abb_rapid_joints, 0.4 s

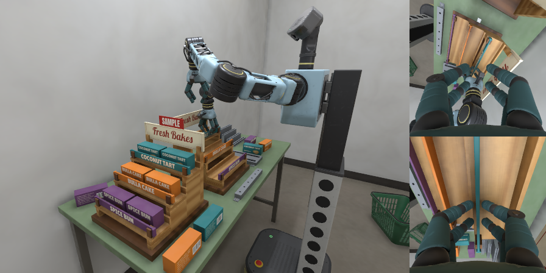R joints 84 -18 -89 45 81 -92 64, 488 116 203, 1 -8 -100, 100 -1 1, 13, tips 18 -15 130, 19 14 130, -19 15 131, -19 -15 131. L joints 103 69 -76 105 109 -101 -116, 443 280 408, 9 -22 -97, 93 38 0, 28, tips 19 22 131, 19 -22 131, -19 -22 131, -19 22 131. Torso joints 757. Base. Camera -95 1050 532, 52 -80 -31, -84 -55 0
T_ROB_R: MoveAbsJ [84.3,-17.9,-88.8,45.1,81.4,-92.3,63.7], vmax, fine, tool0;
T_ROB_R: g_MoveTo 12.8;
T_ROB_R: Set_thumb [18.5,-14.6,130.3];
T_ROB_R: Set_index [18.6,14.4,130.2];
T_ROB_R: Set_middle [-18.6,14.9,130.7];
T_ROB_R: Set_ring [-18.6,-15.1,130.9];
T_ROB_L: MoveAbsJ [103.3,68.9,-76.3,105.4,108.9,-101.2,-116.3], vmax, fine, tool0;
T_ROB_L: g_MoveTo 27.7;
T_ROB_L: Set_thumb [18.5,22.0,131.1];
T_ROB_L: Set_index [18.6,-21.8,131.4];
T_ROB_L: Set_middle [-18.6,-22.1,130.9];
T_ROB_L: Set_ring [-18.6,22.1,130.8];
Set_torso [756.6];
Set_base [0.0,0.0,0.0];

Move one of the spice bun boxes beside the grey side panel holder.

T_ROB_R: MoveAbsJ [88.5,-11.4,-87.4,54.8,84.7,-95.6,66.6], vmax, fine, tool0;
T_ROB_R: g_MoveTo 56.7;
T_ROB_R: Set_thumb [18.5,-37.0,131.0];
T_ROB_R: Set_index [18.6,37.2,130.9];
T_ROB_R: Set_middle [-18.6,36.6,130.7];
T_ROB_R: Set_ring [-18.6,-37.2,131.0];
T_ROB_L: MoveAbsJ [103.4,68.7,-76.3,105.3,108.9,-101.3,-116.2], vmax, fine, tool0;
T_ROB_L: g_MoveTo 27.1;
T_ROB_L: Set_thumb [18.5,21.6,130.7];
T_ROB_L: Set_index [18.6,-21.7,131.4];
T_ROB_L: Set_middle [-18.6,-21.5,131.0];
T_ROB_L: Set_ring [-18.6,21.8,130.7];
Set_torso [755.7];
Set_base [0.1,0.1,0.0];
